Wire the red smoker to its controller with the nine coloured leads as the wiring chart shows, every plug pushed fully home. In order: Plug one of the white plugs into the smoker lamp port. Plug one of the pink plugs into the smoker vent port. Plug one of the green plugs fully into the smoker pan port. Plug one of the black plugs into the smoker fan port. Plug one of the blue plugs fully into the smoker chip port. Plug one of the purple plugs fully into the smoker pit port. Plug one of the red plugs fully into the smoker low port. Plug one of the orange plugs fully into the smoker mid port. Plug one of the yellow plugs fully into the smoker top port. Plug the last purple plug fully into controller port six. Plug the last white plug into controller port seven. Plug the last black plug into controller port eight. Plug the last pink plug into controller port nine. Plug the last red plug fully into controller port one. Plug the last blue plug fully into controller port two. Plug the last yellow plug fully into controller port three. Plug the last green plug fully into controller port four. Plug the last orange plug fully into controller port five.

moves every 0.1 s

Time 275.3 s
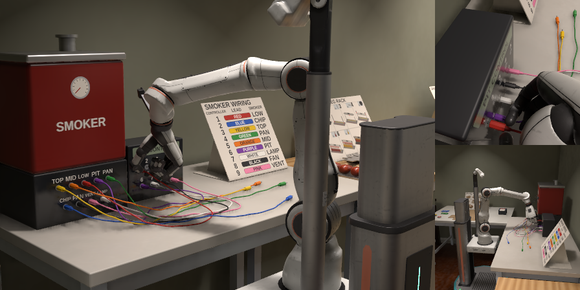C510 R443604699439579509567545560002t524549655i526584657m509562602r486557591l469555580e552525624

R502498500m500500503r500500503l501500503
hold
Ri499500500m500500502l500500502
Rl500500502
hold
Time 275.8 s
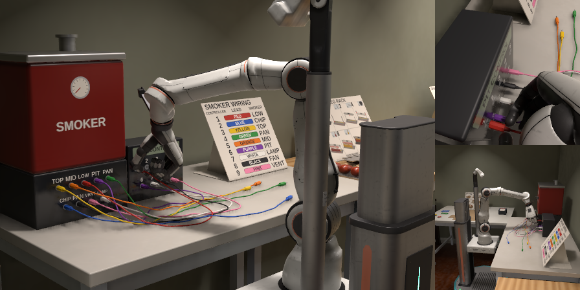C510 R443604699439579509567545560002t525549655i525585657m509562605r486557594l470555584e553525623

Rt500505500i501494500
hold
Rt500505500i501494499
Rt500503500i500499499
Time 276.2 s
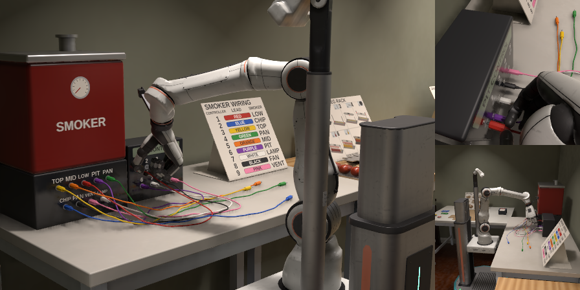C510 R443604699439579509567545560000t525554655i526580657m509562605r486557594l470555585e553525623

Rt500503498i500495497r500500499l501501499
Rt501511493i502487492m500500496r500500496l501501497
Rt503518489i504479488l501501496
Rt502516491i503482490m500500495r500500496l501501496
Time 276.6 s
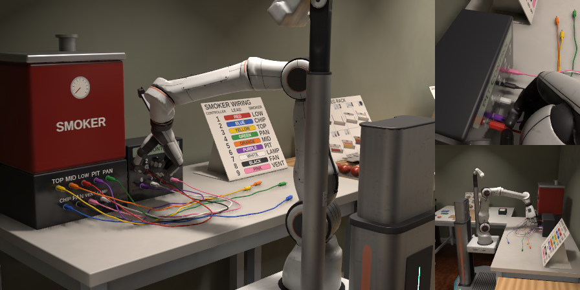C510 R443604699439579509567545560000t525555654i527577655m509562601r486557590l470556581e553525623

Rt501512494i502488494m500500496r500500496l501501496
Rt501510495i501489495m500500496r500500496
Rt501512494i500487493m500500496r500501496l500501497
Rt502515492i502485492m500500496r500501496l500501497
